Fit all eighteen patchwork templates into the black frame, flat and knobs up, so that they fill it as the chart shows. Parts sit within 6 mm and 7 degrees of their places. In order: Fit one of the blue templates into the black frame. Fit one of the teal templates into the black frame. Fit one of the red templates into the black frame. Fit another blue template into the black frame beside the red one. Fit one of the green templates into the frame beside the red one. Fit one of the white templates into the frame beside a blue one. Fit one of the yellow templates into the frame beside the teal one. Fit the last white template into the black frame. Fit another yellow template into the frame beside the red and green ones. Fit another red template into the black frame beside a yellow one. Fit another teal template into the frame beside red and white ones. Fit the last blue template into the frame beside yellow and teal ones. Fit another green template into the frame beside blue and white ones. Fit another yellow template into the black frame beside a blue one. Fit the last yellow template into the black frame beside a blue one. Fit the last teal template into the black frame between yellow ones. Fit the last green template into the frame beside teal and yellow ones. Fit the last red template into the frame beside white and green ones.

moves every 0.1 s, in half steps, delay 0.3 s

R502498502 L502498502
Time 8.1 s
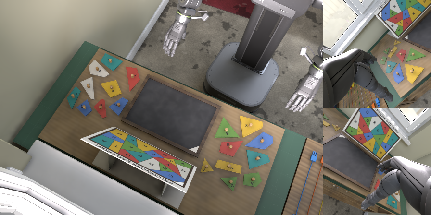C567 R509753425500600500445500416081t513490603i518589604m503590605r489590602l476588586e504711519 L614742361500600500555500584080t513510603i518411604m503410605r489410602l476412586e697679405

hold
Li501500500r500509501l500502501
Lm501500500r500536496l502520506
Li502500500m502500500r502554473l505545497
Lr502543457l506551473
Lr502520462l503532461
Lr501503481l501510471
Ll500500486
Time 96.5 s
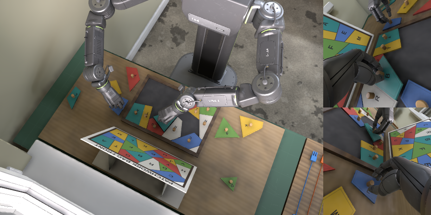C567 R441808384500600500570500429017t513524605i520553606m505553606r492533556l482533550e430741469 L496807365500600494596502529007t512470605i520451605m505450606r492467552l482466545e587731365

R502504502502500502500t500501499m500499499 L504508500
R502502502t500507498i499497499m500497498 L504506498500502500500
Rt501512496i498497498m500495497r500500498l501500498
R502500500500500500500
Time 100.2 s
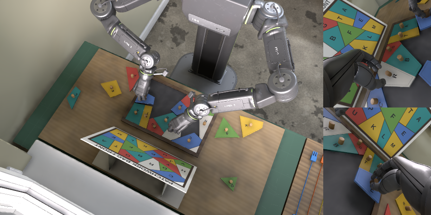C567 R472805391501600500452500412007t513529604i520547605m505549606r492531553l482533546e432742464 L513799347499600500590501545026t512480604i520441606m505441606r492467555l482467550e604724364

L618498383498464498500
L620500383498464498500
L618500383500464500500
L618504387500464500500e519510508
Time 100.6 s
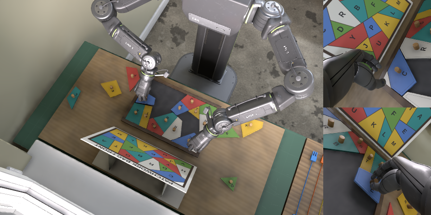C567 R473806391500600500451500413007t513529604i520547605m505549606r492531553l482533546e432743464 L532799327499600500578500562026t512480604i520441606m505441606r492467555l482467550e616724367

L609514394498466500500
L598522405498470498500
L574528427498476498500
L551526451498484500500
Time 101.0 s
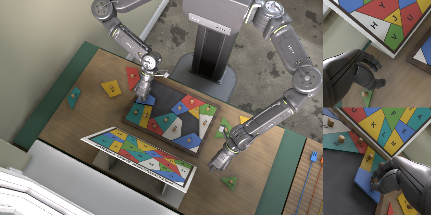C567 R473806391500600500451500413007t513529604i520547605m505549606r492531553l482533546e432743464 L552800307499600501564500577026t512480604i520441606m505441606r492467555l482467550e621726368

L527518474498490500500
hold
hold
hold
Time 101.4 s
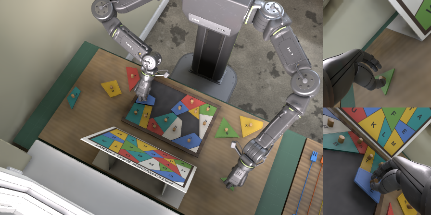C567 R473806391500600500451500413007t513529604i520547605m505549606r492531553l482533546e432743464 L564805295499600501553500585026t512480604i520441606m505441606r492467555l482467550e620730368

hold
hold
hold
R498500504 L497498506
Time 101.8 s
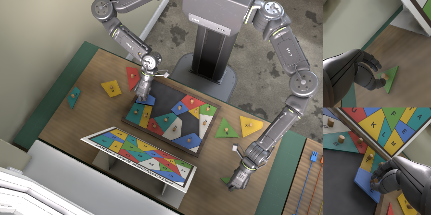C567 R473806391500600500451500413007t513529604i520547605m505549606r492531553l482533546e432743464 L565806294500600500552500585026t512480604i520441606m505441606r492467555l482467550e619730368

L495498506
hold
hold
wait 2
R502502502499502508500 L502510502t500496501i500506500m500506500
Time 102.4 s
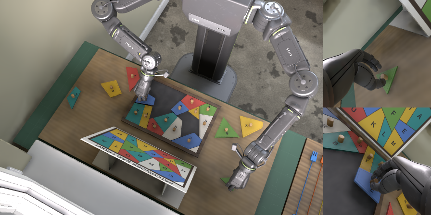C567 R472806391500600500451500413007t513529604i520547605m505549606r492531553l482533546e432743464 L564806295500600500552500585026t512480604i520441606m505441606r492467555l482467550e619730368

R504504500499504514500e509498475 L504520502
R504508500499504514500 L504526502t500495500i500506499m500506499
R502508500e506490478 L502524502t500494500i500507500m500506500
R502510502e503492486 L502516502t500494500m500506500
R500510502 Lt500495500i500505500m500505500
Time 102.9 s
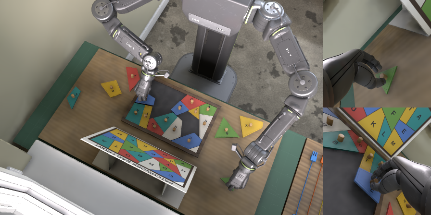C567 R472807391495600500450498413007t513529604i520547605m505549606r492531553l482533546e433743461 L564808295500600500552500585018t513477605i520446606m505446606r492467555l482467550e619732367

R498508502 Lt500498499i500507499m500501499
R494506499 L500500502t500495498i499503499m500503498
Lt501490497i499504499m499505498r500499498l500499499
Lr500500497l501500498
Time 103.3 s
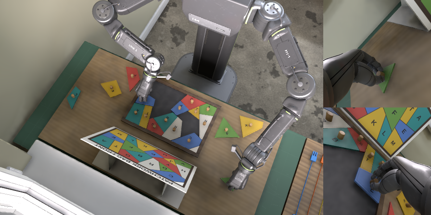C567 R472808391493600500449496414007t513529604i520547605m505549606r492531553l482533546e433742460 L564810294500600500552500585008t513472605i521452606m506451606r492467555l482467550e618733367

Lt501491498i499502499m500503499l501500498
Lt501492498r500500498l500500498
Li499503499r500500498l500500498
Lr500500498l500500498
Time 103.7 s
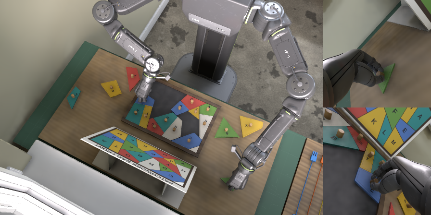C567 R472809390493600500449496414007t513529604i520547605m505549606r492531553l482533546e433743460 L564811294500600500552500585006t513472605i521453606m505451605r492466553l482467548e618733367

Lr500502500
Lm500504499
hold
hold
Lm499504498r500501501
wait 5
Rt501505498i499498499m500498499 L500486504
R500500502t500499500i500499500m500499500 L497470506500502500500
Ri500501500m500501500 L490452515500506500500
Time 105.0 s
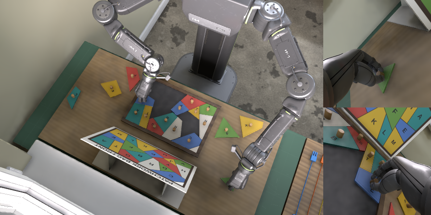C567 R472809390493600500449496414007t513529604i520547605m505549606r492531553l482533546e433743460 L564811294500600500552500585006t513471605i520453606m505451605r492469553l482467546e618733367

Rt500499500i500502500m500502500 L479442532500512500500e518464504
Rt500498500i500503500m500503500e500498498 L456442558500524500500e520460506
R500498502t500497500i500503500m500503500 L437450584500534500500
R500486502t500492500i500509500m500508499r500501501l500500501 L419468605500542500500
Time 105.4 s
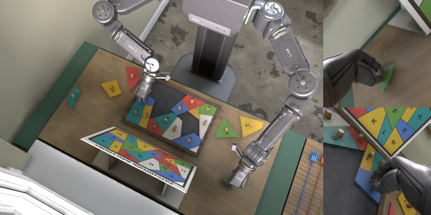C567 R472809390493600500449496414010t512527604i520548605m505551606r492531553l482533546e433742460 L563805296500600500555500584006t513471605i520453606m505451605r492469553l482467546e620730368

R498470502t500494500e496476498 L408482618500548500500
R489452507500500496500l500500501e489456509 L403494625502552500500
R475444512501500494500r500501501l500500501e481450528 L403496629502552500500
R444454523501500490500i500501500l500499502e471460566 L403498631502554500500
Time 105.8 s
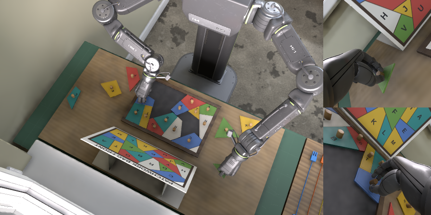C567 R472807390493600500449496414023t512521604i520556605m505558605r492532554l482533547e433741460 L551798311500600499571501570006t513471605i520453606m505451605r492469553l482467546e623725369

R410474535501500488500l500500501e468476599 L401500631500554500500
R377490548r500501501l500500502 L401508629502552500500
R354500558m500499500 L406516621502550500500e441502484
R351512560 L421526605502542500500
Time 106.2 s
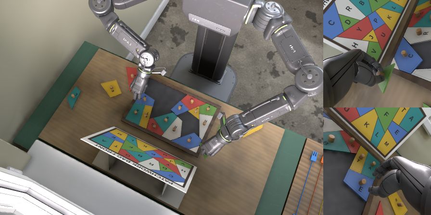C567 R464800393498600500449499414027t512520604i520558605m505559605r492532555l482532548e429734469 L535798332500600499589500546006t513471605i520453606m505451605r492469553l482467546e620724368

R362524557r500501500 L440532582502534502500
R393528544 L463534553
R427528531 L481530528500512502500
R460520518 L495520514
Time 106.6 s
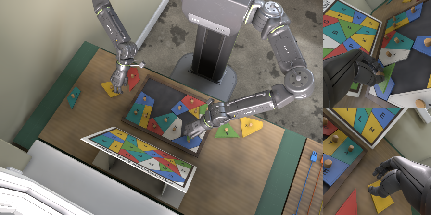C567 R440802403500600500449500414026t512520604i520559605m505559605r492533555l482533550e426733490 L522802350500600500598500522006t513471605i520453606m505451605r492469553l482467546e611725365

hold
hold
L502500502
hold
